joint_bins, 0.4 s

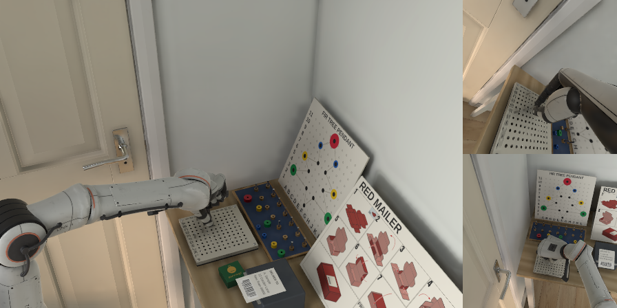R joints 14 1 112 32 47 -100, 626 -30 54, 22 -12 -97, 73 67 8, 0, tips 21 55 177, 23 76 179, 9 63 92, -15 59 82, -31 59 74. Torso joints 278. Base. Camera -246 -789 1169, 63 48 -61, 60 -80 -2

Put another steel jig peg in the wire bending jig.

129 135 122 127 133 129 0 128 128 128 128 128 128 128 128 128 128 128 128 128 128 128 128 128 128 128
